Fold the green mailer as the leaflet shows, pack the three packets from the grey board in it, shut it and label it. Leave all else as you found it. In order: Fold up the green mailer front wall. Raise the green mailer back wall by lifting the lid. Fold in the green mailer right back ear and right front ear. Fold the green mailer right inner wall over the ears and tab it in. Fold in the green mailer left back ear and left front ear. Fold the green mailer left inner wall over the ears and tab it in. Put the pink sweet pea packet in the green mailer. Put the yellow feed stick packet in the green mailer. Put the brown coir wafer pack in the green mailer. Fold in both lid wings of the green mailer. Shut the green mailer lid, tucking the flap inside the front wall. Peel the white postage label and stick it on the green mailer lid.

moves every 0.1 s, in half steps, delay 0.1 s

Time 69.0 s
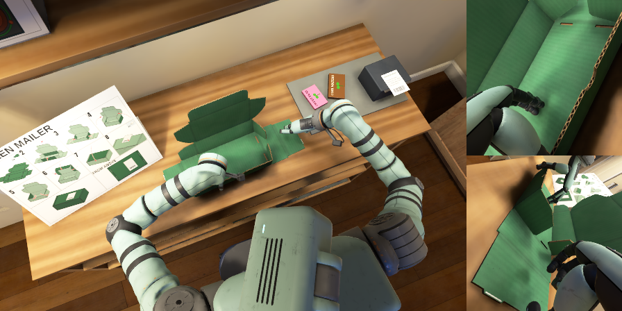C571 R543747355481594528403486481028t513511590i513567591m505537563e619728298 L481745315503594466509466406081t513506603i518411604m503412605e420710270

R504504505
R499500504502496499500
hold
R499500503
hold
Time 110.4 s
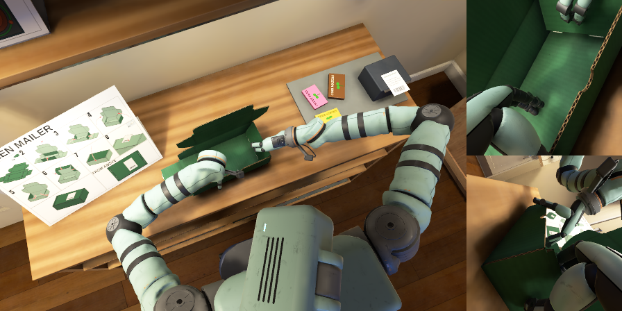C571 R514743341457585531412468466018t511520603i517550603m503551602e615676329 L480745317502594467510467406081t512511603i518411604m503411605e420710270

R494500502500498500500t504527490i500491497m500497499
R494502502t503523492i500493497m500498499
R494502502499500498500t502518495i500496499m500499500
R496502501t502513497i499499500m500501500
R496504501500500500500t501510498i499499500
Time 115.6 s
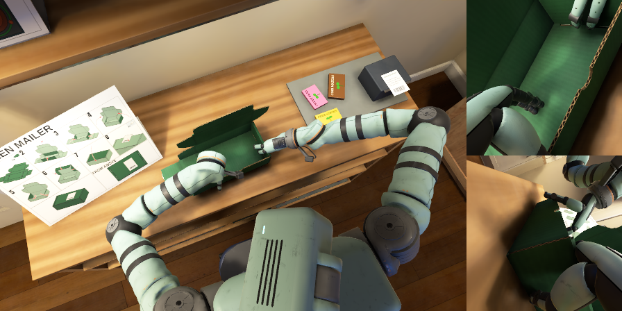C571 R516749342459586531411469466004t510529603i521543602m504547604e614679329 L480745317502594467510467406081t512511603i518411604m503410605e420710270

Lm505484497
Lm506484497
Ri494491496
hold
hold
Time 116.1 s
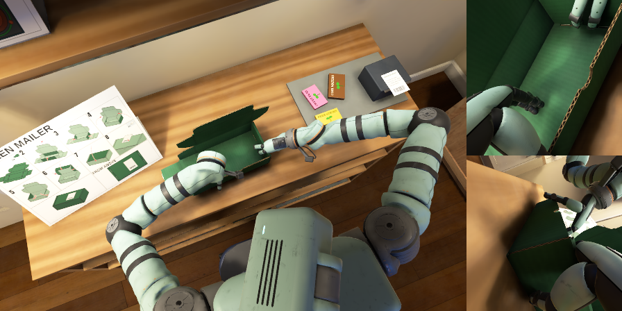C571 R516749342459586531411469466004t510529603i520544603m504547604e614679329 L480745317502594467510467406081t512511603i518411604m503410605e420710270

Ri497488493
R495520504
hold
hold
hold
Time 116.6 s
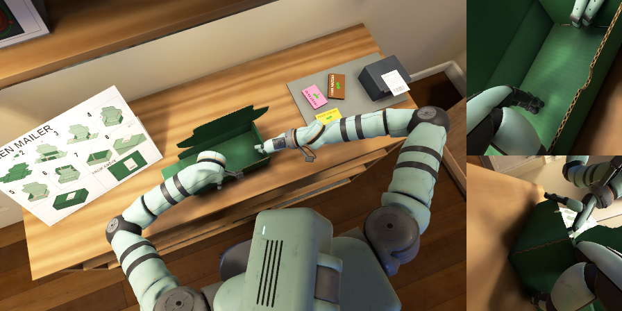C571 R516749342459586530411469467004t508529602i514544602m504547604e614679329 L480745317502594467510467406081t512511603i518411604m503410605e420710270

hold
Lm506485497
hold
Rt508528486
R495518504t504514495i501494497m500496498
R493516504t500499500i500501500m500501500
R490512503
R490510503t500499500i500502500m500502500
R492510502t500500499i499502500m500503500
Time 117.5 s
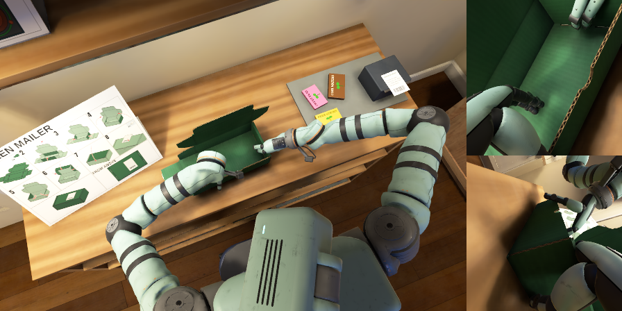C571 R515749342458586530411469466009t508525603i515545602m504548604e614679329 L480745317502594467510467406081t512511603i518411604m503410605e420710270

Rt500500499i499502500
Ri500501500
Rt501502500
Ri500499500
R494514502
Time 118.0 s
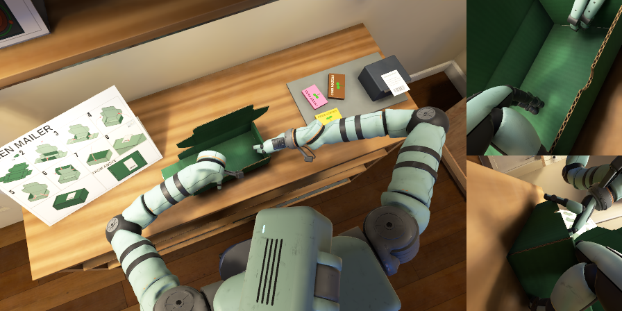C571 R515749342457585530412468465012t508524603i514547602m504550604e614680329 L480745317502594467510467406081t512511603i518411604m503410605e420710270

R494516502 Lm507485497
R494518502t501503499
hold
R495518504
Rt502504499 Lm507485498
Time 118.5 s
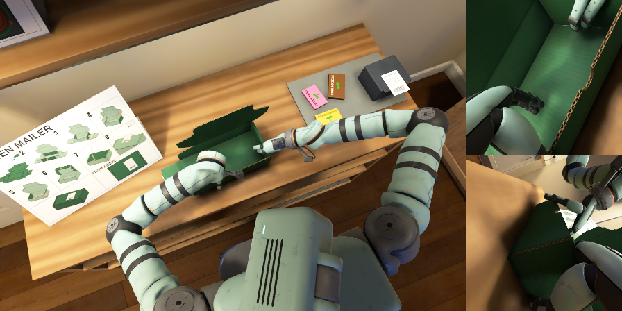C571 R515749342458586530412468465011t508524602i514546602m504550604e614680329 L480745317502594467510467406081t512511603i518411604m504410605e420710270

hold
Rt503505499
Rt503506498
Lm506485497
Rt503507498
hold
Rt503508498
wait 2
Rt504509498
Rt504508498i500501500m500501500
R497518503
R501520504
R504520505t504508498
R504520507
Rt503507498
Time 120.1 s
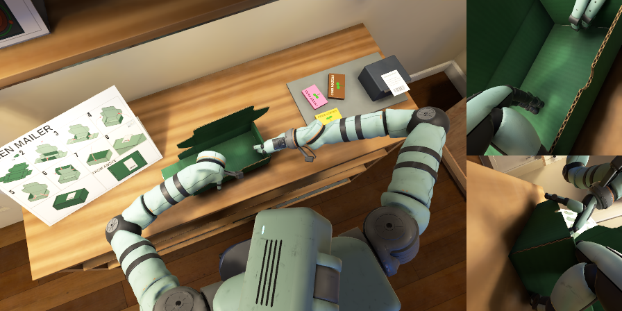C571 R516750342458586530411469466010t509527601i514547602m504551604e614679329 L480745317502594467510467406081t512511603i518411604m504410605e420710270

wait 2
Rt502506498
Lm504486496
Rt502505498
Lm504486497
Ri500500501
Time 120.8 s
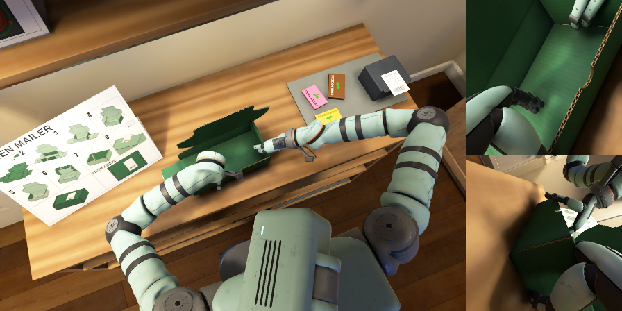C571 R516750342459586530411470466009t510528601i514547602m504552604e614679329 L480745317502594467510467406081t512511603i518411604m504410604e420710270

Rt502504499
hold
Rt501504499i500500499 Lm504487499
Rt501504499i500500499
Lm503487499
Rt501503499
Lm503487499
hold
Rt501503500
Lm503487499
Lm503488499
hold
Rt501502499
hold
Lm503488499
hold
hold
hold
hold
hold
hold
hold
hold
Rt500502499
hold
hold
hold
hold
hold
hold
Rt501502500
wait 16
Lm503488498
hold
Rt501502499
hold
hold
hold
hold
Lm503488499
hold
hold
hold
hold
hold
hold
hold
hold
hold
hold
R502508506t502495502i500509502m500508501 L503508495
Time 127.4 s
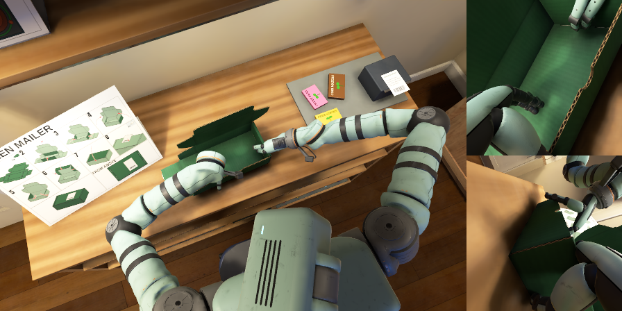C571 R516750342459586530411469466010t509527601i514547602m504552604e614679329 L480745317502594467510467406081t512511603i518411604m503410605e420710270

R502496506t504492503i500511502m500509501 L504492492
R502486506t505491503i502511502 L500468494m502490499
R501478502t503492502i502507501m500504500 L496444493t500491501i500507501m500503500
R500480494i503505501 L490430489499498496500t500489501i500509501m498518501e481454506
Rt499498501 L476434485504496494500t500490501i500508501m498522501e473468488
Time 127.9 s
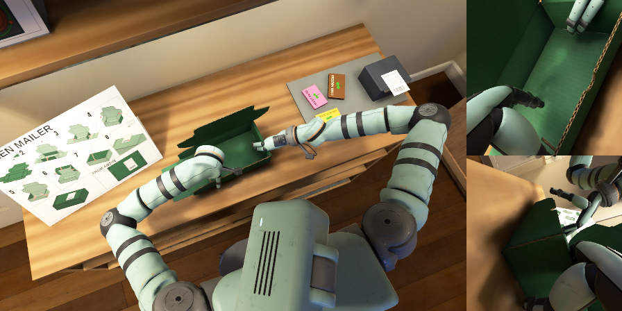C571 R516747344458585531411469466030t514518604i516559605m504561605e616676329 L479737316504593463509463408081t512507604i518415605m505403605e416701273

Rt499500500 L452456482514490485500t500494501i500506500
R499498496 L432480480524482476500t500494501m499499500
R499484492497504497500 L415492477532478469500t501484500i500511500m500499500
R502466487495508491500 L408496475536476467500t500497500i500502500m500501499e456566340
R502448480492512488500 L412504480536476467500t500491500i500507501m500508500e482568342
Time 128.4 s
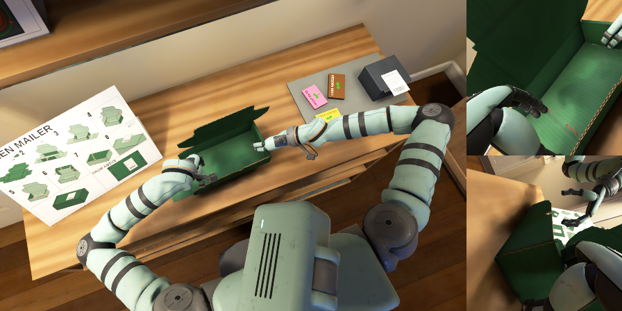C571 R517743342460586531410470468032t513517604i517561605m504561605e616672328 L464728312528595485517480403057t513492605i518427605m503418606e402709243

R500438479491514486500t500497500i500503500m500503500 L420516492531478467500t500508500i500495500m500504500e506566357
R481442494498512482500t500491500i500509500m500509500 L431540514528482464500e536576390
R459454511507506477500t500490500i500510500m500510500 L444560535525486460500e556582427
R446476514507502477500 L456562546519486467500e557570467
R440498509503502478500 L469550548515484474500
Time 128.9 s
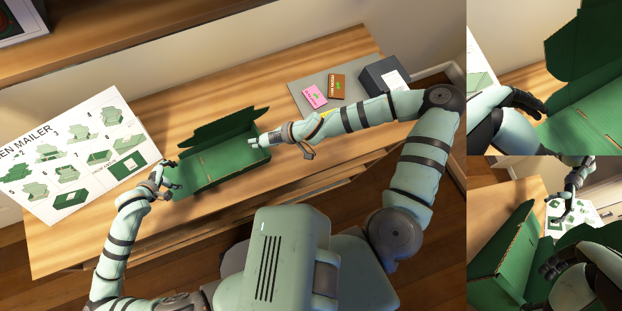C571 R511729341478592534404486476048t513509604i517570605m504570605e601651332 L446736316558579517530498405062t513497605i518423605m503423605e411727218

R436528496496500480500 L486530542509484482500
R434554484491498484500 L500514534505486490500
R453564486488500489500 L506504517
R477564493487500492500 L504500505502496499500
R492554496488500495500
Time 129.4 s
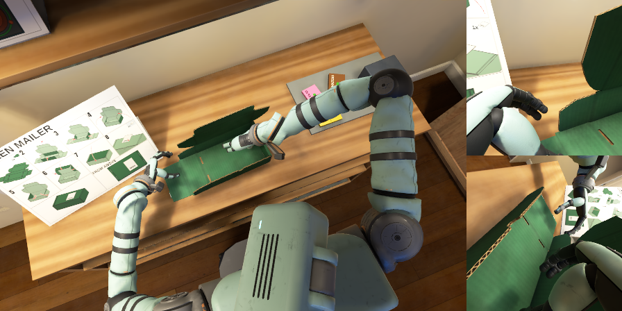C571 R496742339494596527403500477052t513507604i517572605m504572605e575652336 L443742325565571528539500408063t513498605i518423605m503423605e417733221

R499542498489500499500
R504532499492500501500 L503498497
R504522499494500500500
R502524499488500495500
R503524501481500494500i502501501
